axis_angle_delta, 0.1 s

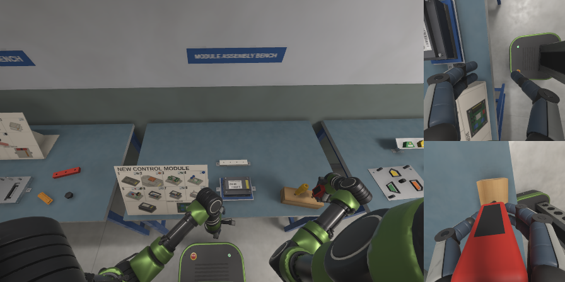R 371 -526 139, -1 0 -100, -98 19 1, 35, tips 0 -27 144, 12 24 146, -12 26 146. L 262 -44 107, 18 -26 -95, -96 17 -23, 58, tips 0 38 145, 12 -37 147, -12 -37 146. Base. Camera 104 -3 968, 58 -1 -82, -2 -100 0

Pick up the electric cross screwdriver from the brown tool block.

right position: 0.0 -0.1 4.9; rotation: -0.46 -0.86 -0.23 0.2; gripper: 2.0; thumb: 0.0 3.8 -1.9; index: 0.0 -3.3 -1.4; middle: 0.0 -3.3 -1.3
left position: 0.0 0.0 0.0; gripper: 5.8; thumb: 0.0 0.0 0.0; index: 0.0 -0.1 0.0; middle: 0.0 -0.1 0.0
base: 0.0 0.0 0.0
